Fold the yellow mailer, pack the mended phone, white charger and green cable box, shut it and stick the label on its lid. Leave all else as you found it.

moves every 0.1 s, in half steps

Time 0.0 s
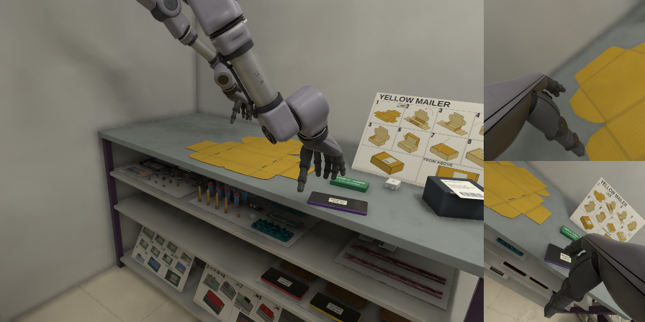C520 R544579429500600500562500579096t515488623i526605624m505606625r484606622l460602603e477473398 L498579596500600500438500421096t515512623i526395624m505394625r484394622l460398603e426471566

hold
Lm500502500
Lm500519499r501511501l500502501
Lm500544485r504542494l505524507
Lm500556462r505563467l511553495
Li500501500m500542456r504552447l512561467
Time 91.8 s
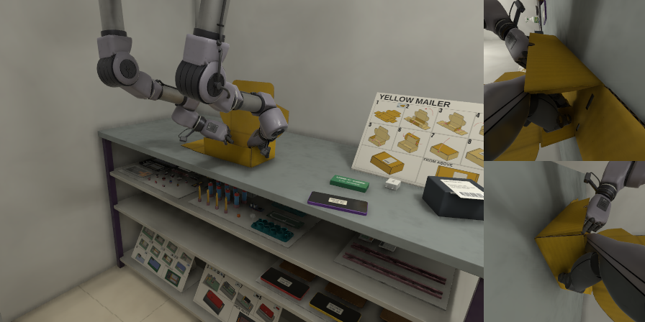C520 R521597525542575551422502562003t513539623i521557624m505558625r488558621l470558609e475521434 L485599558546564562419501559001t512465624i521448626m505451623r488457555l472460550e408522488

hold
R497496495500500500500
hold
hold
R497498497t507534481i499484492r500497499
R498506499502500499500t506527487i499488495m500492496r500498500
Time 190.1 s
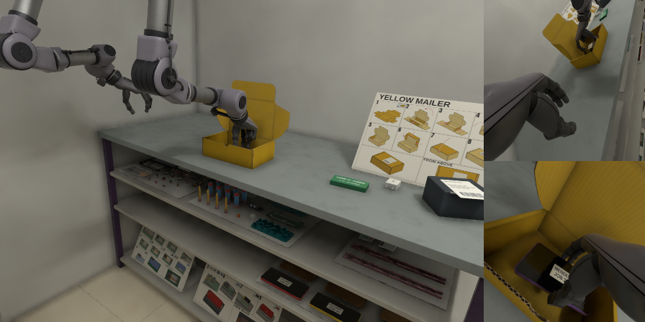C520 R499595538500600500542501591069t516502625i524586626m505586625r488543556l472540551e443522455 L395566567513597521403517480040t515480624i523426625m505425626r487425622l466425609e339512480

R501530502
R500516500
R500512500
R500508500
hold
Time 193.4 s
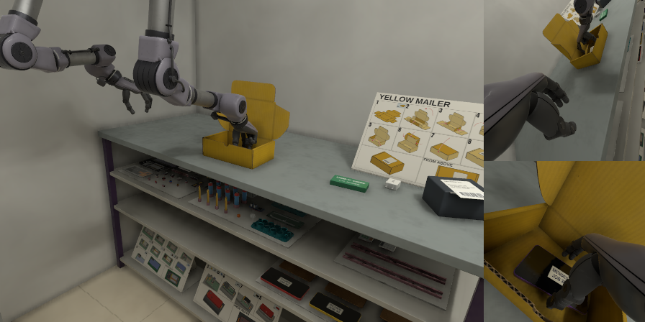C520 R500598538500600500543500590085t515497625i525595626m505599625r489540565l473538559e444522456 L395566567513597521403517480040t515480624i523426625m505425626r487425622l466425609e338512480

R494406484m500499500
R513396462500496500500m500498501
R546422432498490499500m500498500
R579450412497486497500m500498500
R593474408497484497500
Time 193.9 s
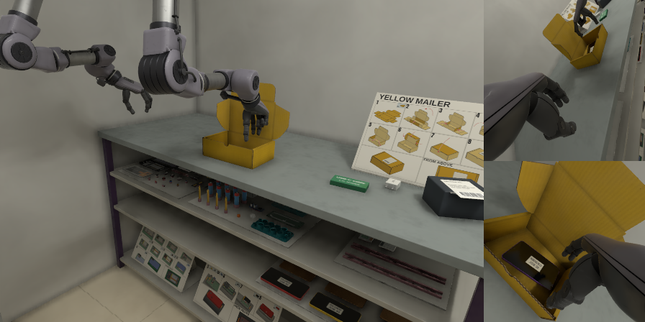C520 R508577525502600499537500593083t515498625i525596626m505597625r489540566l473538559e453519438 L395566567513597520403517480040t515480624i523426625m505425626r487425622l466425609e338512480

R597486409497482497500
R597492407497480497500
R598494405497476497500
R596496405497472497500
R595500407495470496500
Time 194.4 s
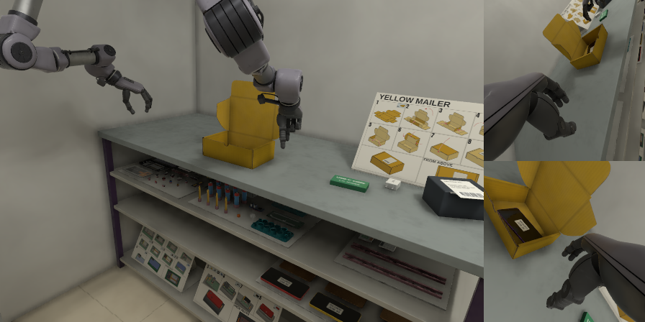C520 R537575498505600496514503599083t515498625i525596626m505596625r489540566l473538559e493494413 L395566567513597520403517480040t515480624i523426625m505425626r487425622l466425609e338512480

R592502410495468495500
R584500416495470495500
R579500419495474496500
R576500422495476496500
R581500419495472496500
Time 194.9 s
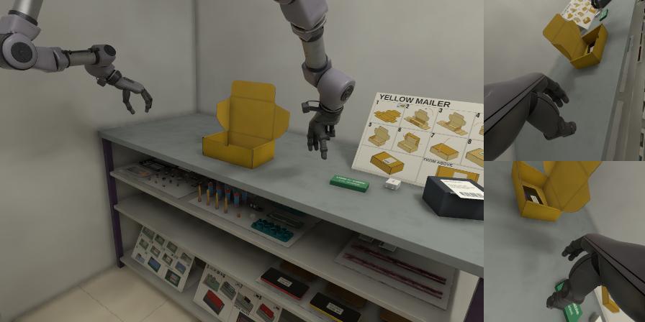C520 R560575476512599494488507599083t515498625i525596626m505596625r489540566l473538559e517469415 L396566567513597520403517480040t515480624i523426625m505425626r487425622l466425609e338512480

R587500415495470496500
R561498438499476498500
R525498472
hold
hold
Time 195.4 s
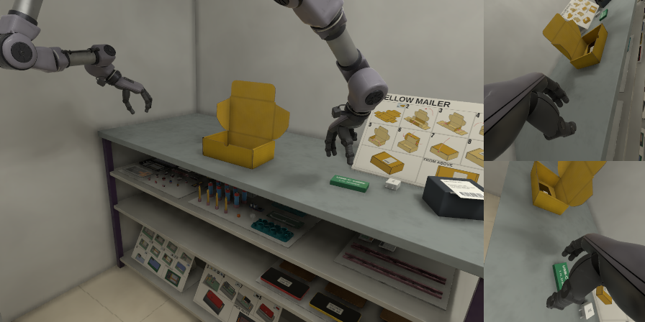C520 R571574466514599495475508596083t515498625i525596626m505596625r489540566l473538559e520470419 L395566567513597521403517480040t515480624i523426625m505425626r487425622l466425609e338512480

hold
hold
hold
R498502501
hold
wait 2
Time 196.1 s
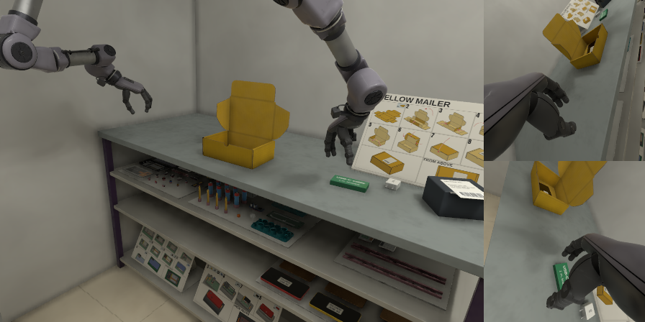C520 R571575466514599495475509596083t515498625i525596626m505596625r489540566l473538559e520470419 L395566567513597521403517480040t515480624i523426625m505425626r487425622l466425609e339512480

B499499501
B496495504
B491489511
B485482518
B480475525
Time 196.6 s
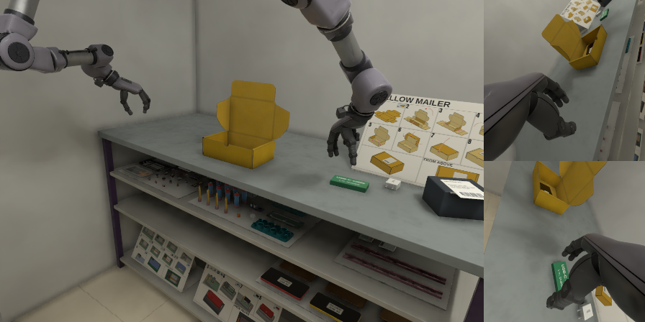C520 R574575466515599495471509595083t515498625i525596626m505596625r489540566l473538559e524470417 L395566560512597521404517477040t515480624i523426625m505425626r487425622l466425609e341512473

B475469531
B470463537
B466457543
B464453546
B461449550
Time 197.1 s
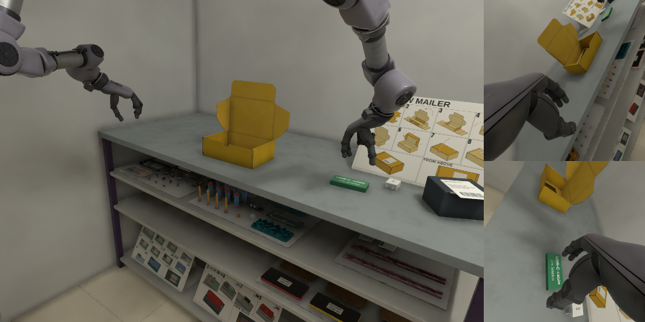C520 R587575467515599497457509590083t515498625i525596626m505596625r489540566l473538559e543470412 L395566533509597523409517462040t515480624i523426625m505425626r487425622l466425609e354512440

B459447552
B457445554
B456443556
R502498499 B457444555
B459446553
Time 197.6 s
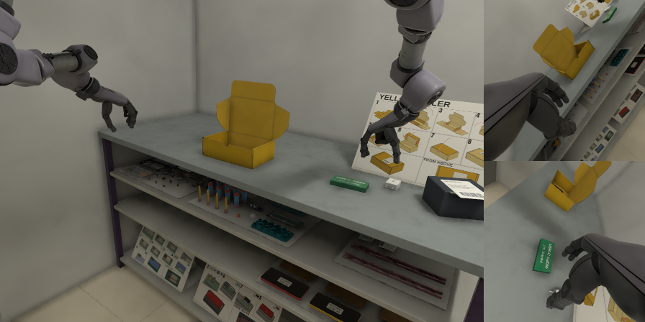C520 R604575471515599500440509579083t515498625i525596626m505596625r489540566l473538559e572470408 L403566496504597524419517445040t515480624i523426625m505425626r487425622l466425609e380512398

B460448552
B461450550
B464455545
B468459540
B471464536
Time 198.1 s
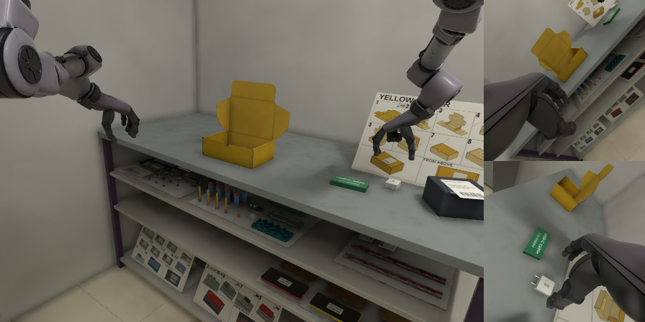C520 R616575478515599503427509568083t515498625i525596626m505596625r489540566l473538559e597470411 L414566468500597524429517431040t515480624i523426625m505425626r487425622l466425609e411512367

B476470530
B481477523
B486483517
B492490510
hold
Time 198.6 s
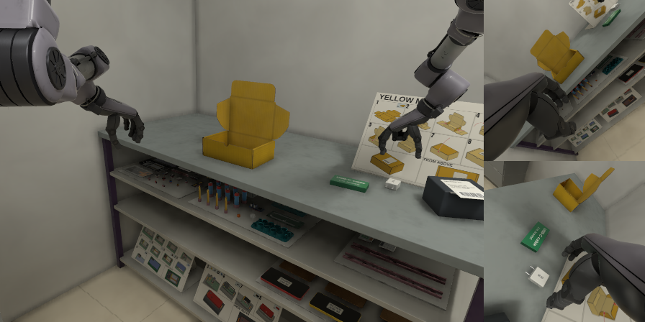C520 R622575481515599504423509563083t515498625i525596626m505596625r489540566l473538559e608470413 L421566457498597524434517427040t515480624i523426625m505425626r487425622l466425609e426512354

hold
hold
hold
hold
hold
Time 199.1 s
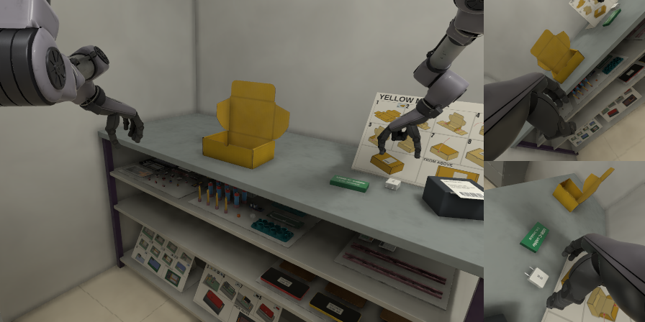C520 R621575481515599504423509563083t515498625i525596626m505596625r489540566l473538559e608470413 L420566458498597524434517427040t515480624i523426625m505425626r487425622l466425609e426512354

R501516498t500502500i500498500m500498500
R499532496t500505500i500495500m500494500
R495540495t500509500i499492500m500491500
R499538496t500510500i499490500m500489500
R499536496500502500500t500501500i500500499m500499500
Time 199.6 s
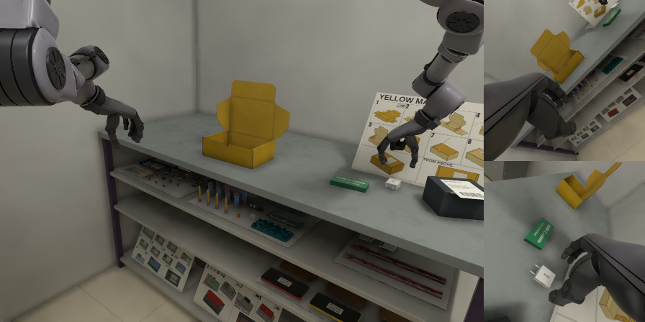C520 R621582480514599504423509563067t515506625i524588626m505587625r489540566l473538559e603479413 L420566458498597524434517427040t515480624i523426625m505425626r487425622l466425609e426512354

R499536496t500505500i500498500m500497500r500501499
R499538496t499500500i500499500r500501500
R497538497t500503500i499494500m500495500
R499538498t500504500m500496500r500500501
R499536496i500496500
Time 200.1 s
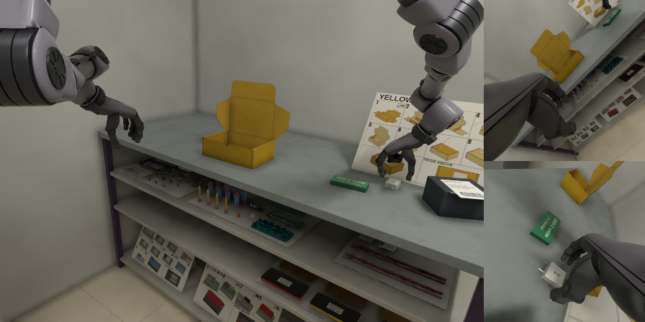C520 R621592479514599504423508563059t515509625i524583625m505583625r489541566l473538559e597490416 L420566458498597524434517427040t515480624i523426625m505425626r487425622l466425609e426512354

R499530498t500501500i500499500
R501524498t500507499i500495500m500495499r500500499l500500499
R502522501t499500500i500499500m500499500r500499500l500500501
R499518502t499500500i500501500
R498512499t500498500i500502500r500500501l500500501
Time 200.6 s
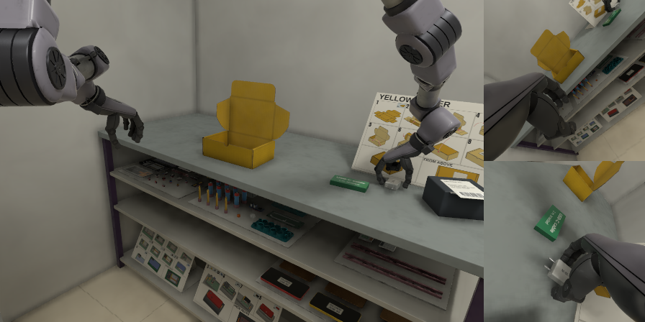C520 R620599478514599504423508563053t515513625i524581625m505580625r489540566l473538560e591495422 L420566458498597524434517427040t515480624i523426625m505425626r487425622l466425609e426512354

Rm500501500
Rm500501500
hold
Rt500502500i500498500m500498500
Rt500505500i500495500m500495500
Rt500505500
Rt500505500m500495500
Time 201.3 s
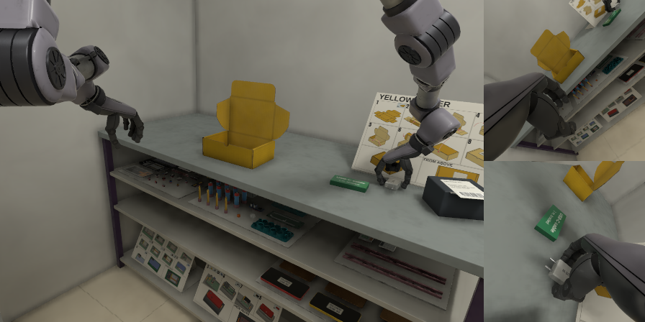C520 R620600478514599504423508564046t515517624i523578625m505577625r489540566l473538560e591495422 L420566458498597524434517427040t515480624i523426625m505425626r487425622l466425609e426512354

Rt500504500i500495500m500495500
Rt500504500m500495500
Rt500504500i500495500m500495500
Rt500504500i500496500m500495500
Rt500504500i500496500m500495500
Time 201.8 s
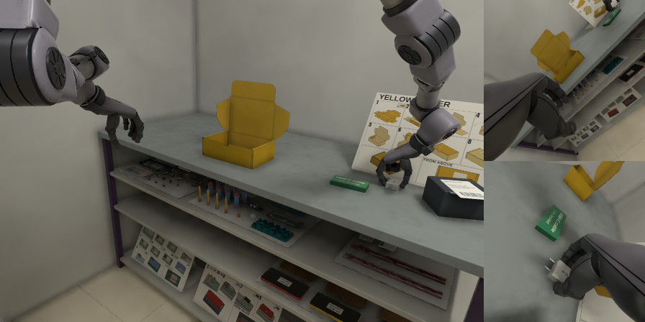C520 R621600478514599504423508564035t515521624i523573625m505571625r489540566l473538560e591495422 L420566458498597524434517427040t515480624i523426625m505425626r487425622l466425609e426512354

Rt500499500i500496500m500500499
Ri500496500m500501500
Rt500502500i500501500m500498500
Rt501509498i500499499m500495499r500500499l500500499
Rt501515497i500497499m500493498r500500497l500500497
